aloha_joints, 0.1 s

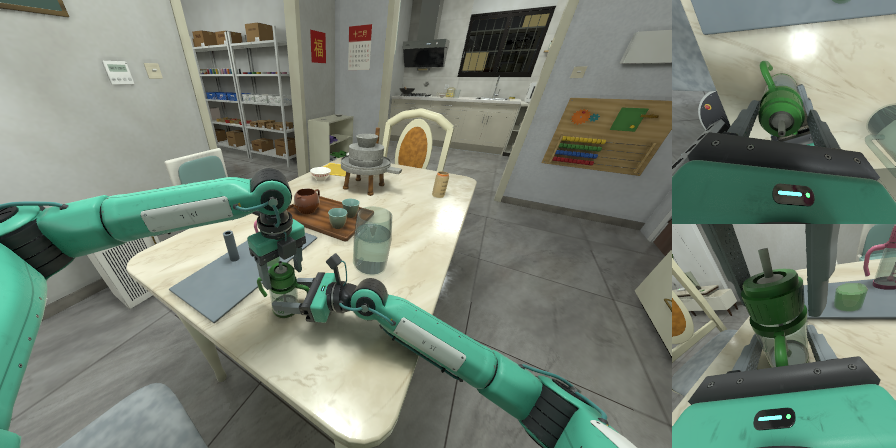R joints 50 16 -64 101 -104 31 -23, 540 190 811, 13 97 -22, 99 -14 0, 65. L joints 98 44 -89 109 -83 94 116, 544 189 872, 0 1 -100, 77 -64 0, 72. Torso joints 450. Base. Camera 144 13 1264, 85 11 -52, 13 -99 0
[1.713, 0.771, -1.556, 1.908, -1.445, 1.648, 2.019, 0.66, 0.865, 0.280, -1.118, 1.758, -1.813, 0.548, -0.403, 0.59, 0.450, 0.000, 0.000, 0.000]

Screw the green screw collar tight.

[1.714, 0.769, -1.558, 1.907, -1.444, 1.649, 2.094, 0.53, 0.864, 0.279, -1.118, 1.756, -1.809, 0.546, -0.407, 0.50, 0.450, 0.000, 0.000, 0.000]
